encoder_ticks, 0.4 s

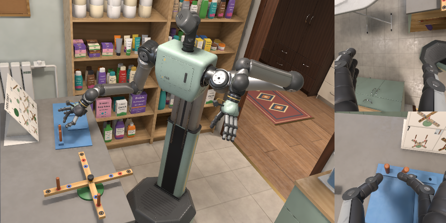R joints -16 17 27 115 -29 -61 130, 484 -496 990, 59 -31 -75, -41 -91 6, 28, tips 0 -24 145, 23 102 129, 0 22 146, -23 103 129. L joints 39 111 2 144 -84 24 -168, 360 392 1350, 42 3 -91, -59 -75 -29, 126, tips 0 76 145, 23 -74 147, 0 -74 147, -23 -74 147. Torso joints 916. Base. Camera 1455 697 2151, -73 -39 -56, -55 82 14
1861,2243,2350,3359,1721,1349,3524,28,0,-24,145,23,102,129,0,22,146,-23,103,129,2492,3307,2070,3684,1092,2322,132,126,0,76,145,23,-74,147,0,-74,147,-23,-74,147,916,0,0,2048

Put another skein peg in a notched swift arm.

1811,2238,2383,3283,1786,1499,3486,28,0,-24,145,23,103,129,0,22,146,-23,103,129,2490,3307,2070,3683,1093,2321,132,126,0,76,145,23,-74,147,0,-74,147,-23,-74,147,916,0,0,2048
